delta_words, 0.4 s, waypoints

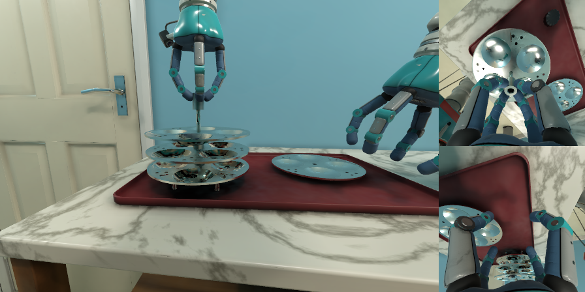R 245 61 274, -32 94 10, -85 -24 -47, 80, tips 0 -47 123, 46 0 123, 0 46 123, -47 0 123. L -34 -23 344, 0 100 0, -11 0 99, 14, tips 0 14 123, 16 0 122, 0 -13 124, -11 0 123. Base. Head 22 11. Camera 141, 0 20 98, 100 0 0

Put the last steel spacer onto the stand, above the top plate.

R right 0 open 1t500500500i500500500m500500500r500500500 L down 27 close 13t500488493i484501492m501518491r515501491 B500500500
